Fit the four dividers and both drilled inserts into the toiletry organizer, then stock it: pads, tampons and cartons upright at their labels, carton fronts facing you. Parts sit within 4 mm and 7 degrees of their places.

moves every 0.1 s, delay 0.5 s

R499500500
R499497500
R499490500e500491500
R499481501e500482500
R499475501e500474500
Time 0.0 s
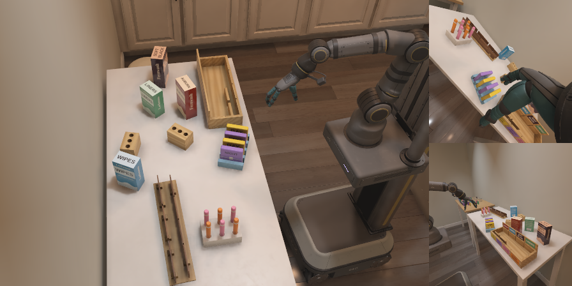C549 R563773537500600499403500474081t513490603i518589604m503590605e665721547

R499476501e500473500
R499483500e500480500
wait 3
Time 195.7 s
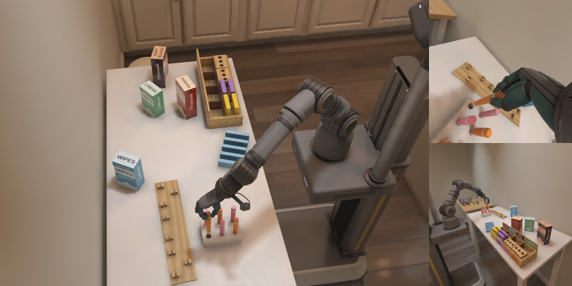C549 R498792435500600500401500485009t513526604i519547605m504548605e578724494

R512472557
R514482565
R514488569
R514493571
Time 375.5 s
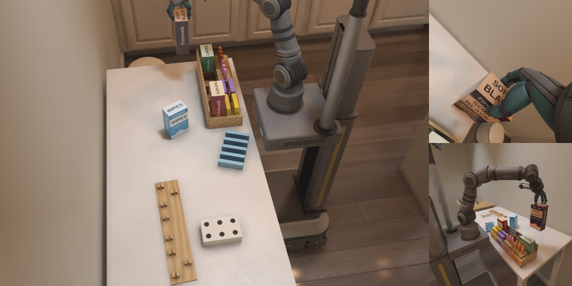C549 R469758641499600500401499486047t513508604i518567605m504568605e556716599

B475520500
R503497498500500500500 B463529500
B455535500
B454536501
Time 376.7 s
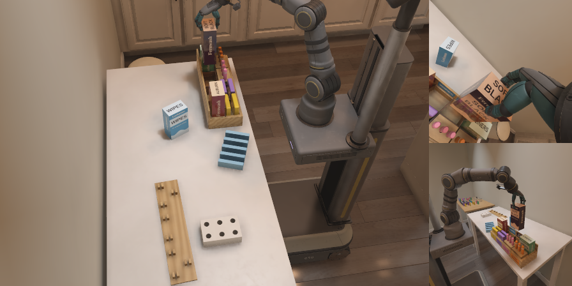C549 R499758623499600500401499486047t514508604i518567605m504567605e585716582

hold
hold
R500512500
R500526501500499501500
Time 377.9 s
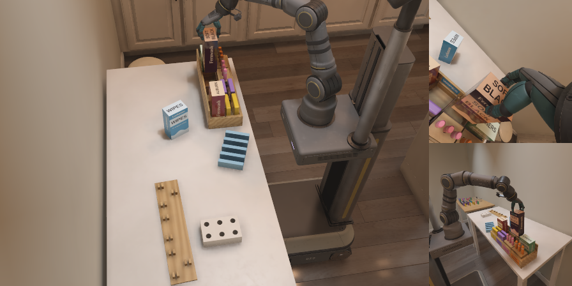C549 R498773624498600499401498485047t513508604i518567605m503567605e585716583

hold
hold
hold
hold
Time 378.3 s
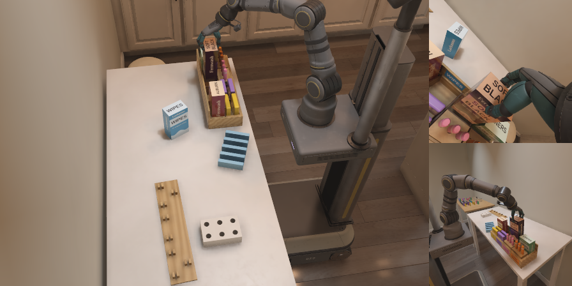C549 R498782624498600499401498484047t513508604i518567605m503567605e584717585

hold
R500500500
R500502500
R500504500500501500500
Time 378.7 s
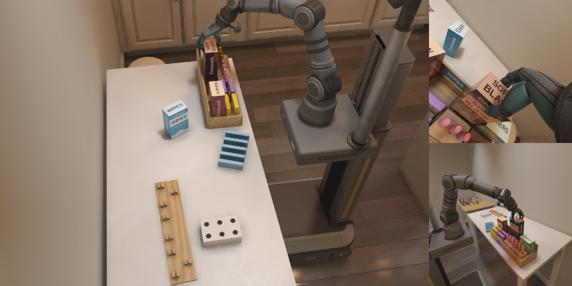C549 R498783624498600499401498484047t513508604i518567605m503567605e584717585

R500505500
R500505500
R500505500
R500506500
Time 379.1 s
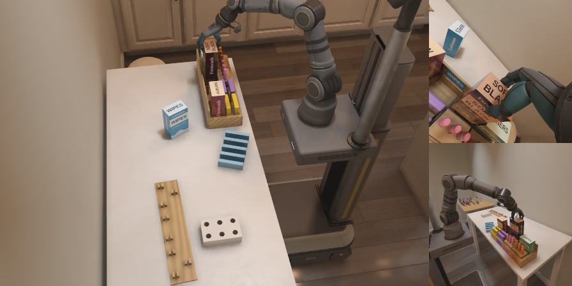C549 R498783624498600499401498484047t513508604i518567605m503567605e584717585

R500507499
R499507499
R499506500
R499506500
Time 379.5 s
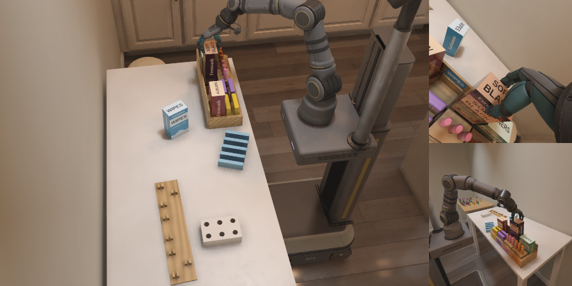C549 R498785624498600499401498485047t513508604i518567605m503567605e584717585

R499506500
R499506500
R499506500
R499506500
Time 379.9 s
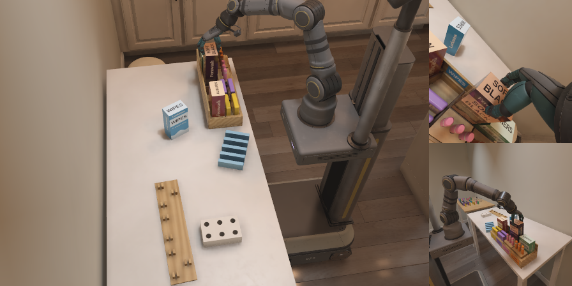C549 R498788624498600499401498485047t513508604i518567605m503567605e583718586

R500506500
R500506500
R500506500
R499506500
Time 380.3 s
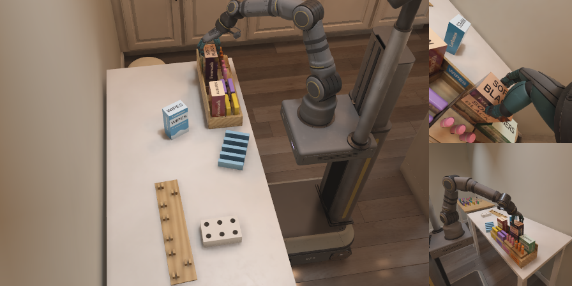C549 R498790624498600499401498485047t513508604i518567605m503567605e583718587

R499506500500500499500
R499506500
R500506500
R500506499
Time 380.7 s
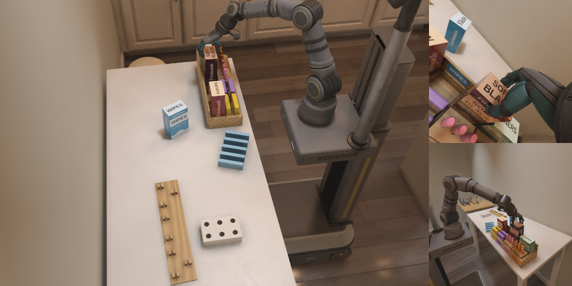C549 R498792624498600499401498485047t513508604i518567605m503567605e583719587

R500506499
R500506499
R500506500
R500506500
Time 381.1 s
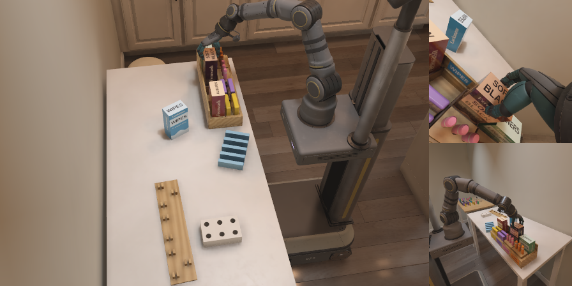C549 R498794624499600499401499485047t513508604i518567605m503567605e582719588

R499506500
R499506500
hold
R500502500
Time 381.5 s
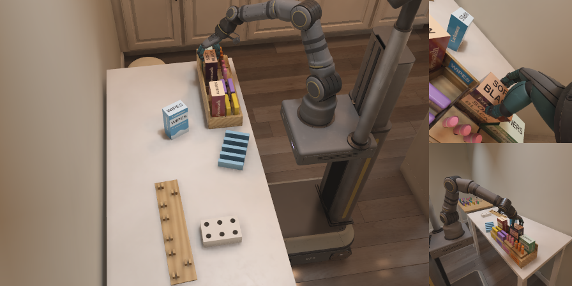C549 R498797624499600499401499484047t513508604i518567605m503567605e582720588

hold
hold
hold
Rt499511499i500493499
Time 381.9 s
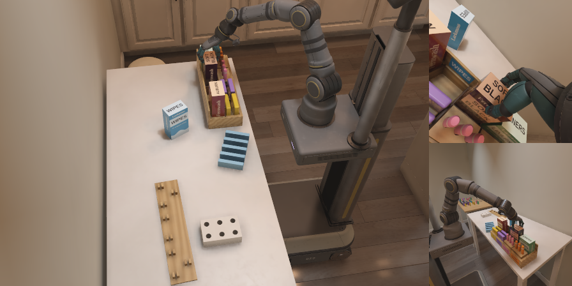C549 R498799624499600499401499485047t513508604i518567605m503567605e581720589

Rt500505500i500497500m500498500
Rt501500500i500501500m500501500
Rt501499500
Rt500499500i500502500m500502500
Rt500498500i500502500m500502500
Rt500497500i500503500m500503500
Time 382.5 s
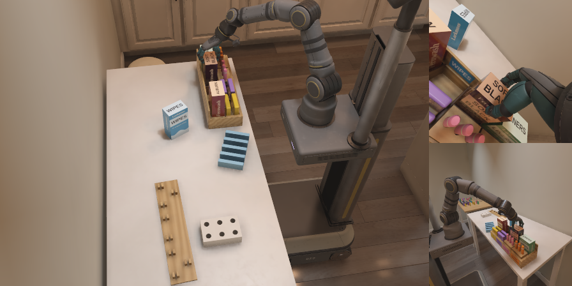C549 R498799624499600499401499485047t512508604i518567605m503568605e581720589

Rt500493500i500508500m500508500
Rt500496500
hold
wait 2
R500488500t500497500i500503500m500503500
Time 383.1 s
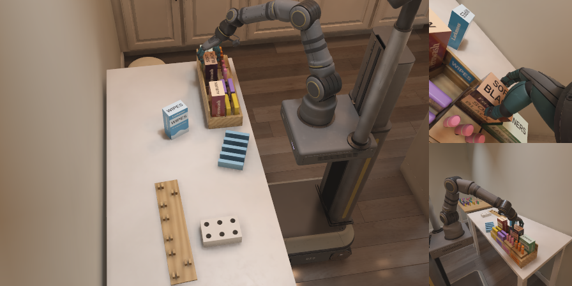C549 R498799624499600499401499485054t513504604i518571605m503571606e581720589

R499476499t500495500i500505500m500505500
R498467496500502500500
R495467491500505500500
R489473479500510500500
R483479467500516500500
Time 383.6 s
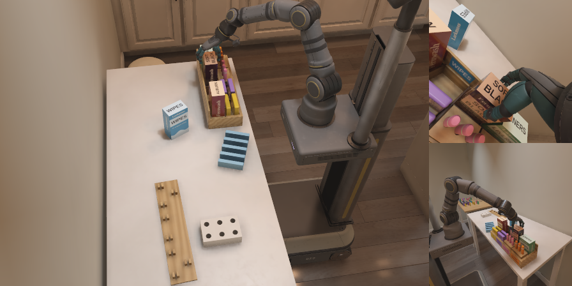C549 R498799624499600499401499485064t513501604i518578605m503578606e581720589

R477486457500520500500
R474491452500523500500
R473496450500524500500
R473498449500525501500
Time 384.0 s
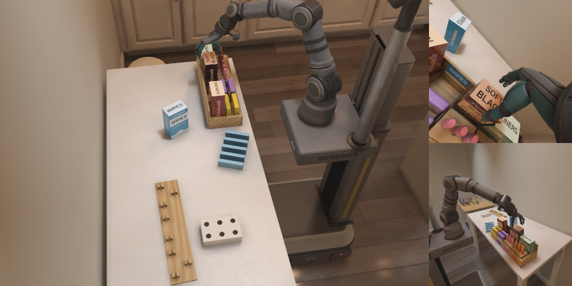C549 R497789623499600499401499487074t513496604i518582605m503582606e583717584

R473501448500525501500
R473501448500525501500
R473503448499525500500
R472503448499525500500
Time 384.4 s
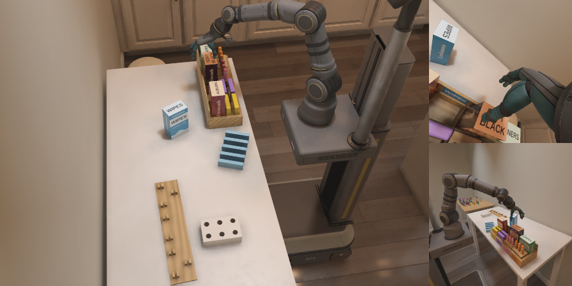C549 R492785612500600499400500506074t513496604i518582605m503582606e583715577

R472503449500526501500
R472504449501526501500
R473507449501526501500
R474510450500525500500
